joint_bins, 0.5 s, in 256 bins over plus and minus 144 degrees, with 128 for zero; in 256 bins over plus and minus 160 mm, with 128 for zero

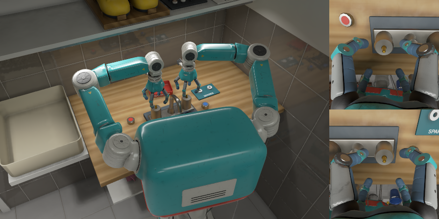R joints 102 44 -75 99 -75 91 19, 438 -92 972, 0 0 -100, -53 -85 0, 76, tips 0 -45 123, 44 0 123, 0 44 123, -45 0 123. L joints 100 42 -69 105 -76 93 54, 400 72 973, 0 0 -100, 85 -53 0, 76, tips 0 45 123, 45 0 123, 0 -44 123, -44 0 123. Torso joints 352. Base. Camera -542 255 1857, 69 -17 -70, -24 -97 0

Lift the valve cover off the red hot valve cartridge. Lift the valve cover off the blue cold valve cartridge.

124 127 126 130 124 124 129 118 128 136 128 121 128 128 128 121 128 135 128 128 124 127 125 130 123 125 129 118 128 121 128 121 128 128 128 135 128 135 128 128 128 128 128 128
